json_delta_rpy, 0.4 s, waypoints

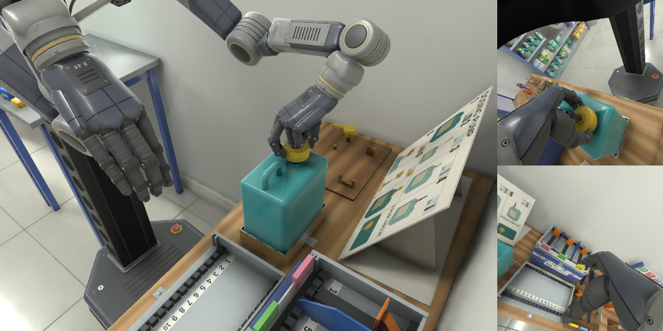R 517 -153 397, 0 0 -100, 100 0 0, 96, tips 15 -12 123, 21 106 124, 4 106 125, -13 107 122, -28 104 102. L 530 180 221, 0 0 -100, 53 85 0, 46, tips 16 -14 124, 24 -75 125, 7 -76 125, -10 -42 56, -22 -41 52. Base. Camera 878 -307 694, -53 53 -66, 74 67 -5

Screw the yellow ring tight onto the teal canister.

{"right": {"position": {"x": 0.1, "y": 0.1, "z": 0.0}, "thumb": {"thumb_x": -0.1, "thumb_y": 0.0, "thumb_z": 0.0}}, "left": {"position": {"x": 0.1, "y": 0.5, "z": 0.2}, "rotation": {"roll": 0.0, "pitch": 0.0, "yaw": 1.4}, "grip": 0.50, "thumb": {"thumb_x": 0.0, "thumb_y": 1.9, "thumb_z": -0.1}, "index": {"index_x": 0.0, "index_y": -1.7, "index_z": 0.0}, "middle": {"middle_x": 0.1, "middle_y": -1.7, "middle_z": 0.0}, "ring": {"ring_x": 0.1, "ring_y": 0.6, "ring_z": -0.3}, "little": {"little_x": 0.8, "little_y": 0.9, "little_z": 0.7}}, "base": {"forward": 0.0, "left": 0.1, "turn_left": 0.0}}
